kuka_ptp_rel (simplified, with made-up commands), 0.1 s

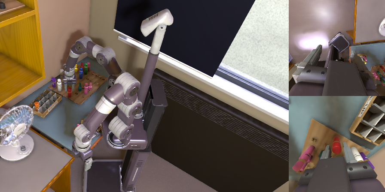R joints 36 43 35 83 0 19 -134, 379 -424 90, 0 -1 -100, 99 13 0, 41. L joints 37 -9 14 132 0 42 -2, 252 331 355, 1 1 -100, 59 -81 0, 94. Torso joints 839. Base. Camera 247 931 1426, -24 -69 -69, -97 12 21

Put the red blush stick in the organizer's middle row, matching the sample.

R: PTP_REL {A1 0.00, A2 0.01, A3 -0.04, A4 -0.02, A5 -0.01, A6 0.10, A7 0.00}
R: GRIP(21.2)
